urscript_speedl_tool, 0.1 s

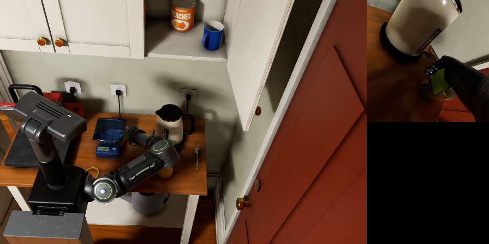R -38 1363 983, 3 100 -9, 94 0 33, 28, tips 14 27 113, 25 70 114, 7 72 114, -12 46 64, -26 44 58. Camera 1444, 6 75 66, 100 -8 0

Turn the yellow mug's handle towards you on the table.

speedl(in_tool([-0.016, -0.047, 0.003, -0.01, -0.01, -0.13]), a=5)
rq_move(169)
set_thumb([0.000, 0.000, 0.000])
set_index([0.000, 0.000, 0.000])
set_middle([0.000, 0.000, 0.000])
set_ring([0.000, 0.000, 0.000])
set_little([0.000, 0.000, 0.000])
